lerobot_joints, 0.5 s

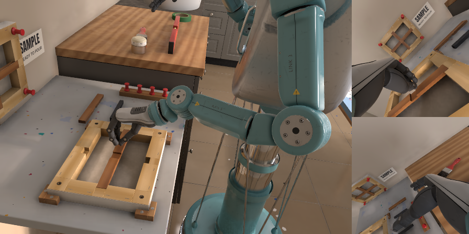R joints 33 19 -24 125 38 -88 98, 460 -44 348, 7 87 -49, 86 -30 -41, 96, tips 15 -12 123, 21 106 124, 4 106 125. L joints -27 28 -2 117 -25 -43 57, 353 375 65, 30 17 -94, -89 -31 -34, 0, tips 15 -40 125, 24 -51 125, 6 -51 126. Torso joints 420. Base. Camera -25 917 579, 31 -78 -54, -90 -43 10
{"right_j1.pos": 32.5, "right_j2.pos": 19.2, "right_j3.pos": -24.5, "right_j4.pos": 125.5, "right_j5.pos": 38.1, "right_j6.pos": -88.2, "right_j7.pos": 97.8, "right_grip.pos": 100, "right_thumb_x.pos": 15.0, "right_thumb_y.pos": -12.0, "right_thumb_z.pos": 123.1, "right_index_x.pos": 21.2, "right_index_y.pos": 105.6, "right_index_z.pos": 124.3, "right_middle_x.pos": 4.0, "right_middle_y.pos": 106.3, "right_middle_z.pos": 125.3, "left_j1.pos": -27.0, "left_j2.pos": 27.6, "left_j3.pos": -2.5, "left_j4.pos": 116.7, "left_j5.pos": -24.8, "left_j6.pos": -43.1, "left_j7.pos": 56.8, "left_grip.pos": 0, "left_thumb_x.pos": 15.0, "left_thumb_y.pos": -40.3, "left_thumb_z.pos": 124.5, "left_index_x.pos": 24.4, "left_index_y.pos": -51.4, "left_index_z.pos": 125.5, "left_middle_x.pos": 6.4, "left_middle_y.pos": -51.3, "left_middle_z.pos": 125.7, "t1.pos": 419.9, "forward.pos": 0.0, "left.pos": 0.0, "turn_left.pos": 0.0}

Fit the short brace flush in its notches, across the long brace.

{"right_j1.pos": 32.5, "right_j2.pos": 19.2, "right_j3.pos": -24.4, "right_j4.pos": 125.4, "right_j5.pos": 38.1, "right_j6.pos": -88.1, "right_j7.pos": 97.7, "right_grip.pos": 100, "right_thumb_x.pos": 15.0, "right_thumb_y.pos": -12.0, "right_thumb_z.pos": 123.1, "right_index_x.pos": 21.2, "right_index_y.pos": 105.6, "right_index_z.pos": 124.3, "right_middle_x.pos": 4.0, "right_middle_y.pos": 106.3, "right_middle_z.pos": 125.3, "left_j1.pos": -20.8, "left_j2.pos": 28.7, "left_j3.pos": -5.7, "left_j4.pos": 117.3, "left_j5.pos": -19.5, "left_j6.pos": -50.2, "left_j7.pos": 52.9, "left_grip.pos": 20, "left_thumb_x.pos": 15.0, "left_thumb_y.pos": -24.7, "left_thumb_z.pos": 124.6, "left_index_x.pos": 24.7, "left_index_y.pos": -66.8, "left_index_z.pos": 126.7, "left_middle_x.pos": 6.9, "left_middle_y.pos": -69.6, "left_middle_z.pos": 125.6, "t1.pos": 420.0, "forward.pos": 0.0, "left.pos": -0.1, "turn_left.pos": 0.0}
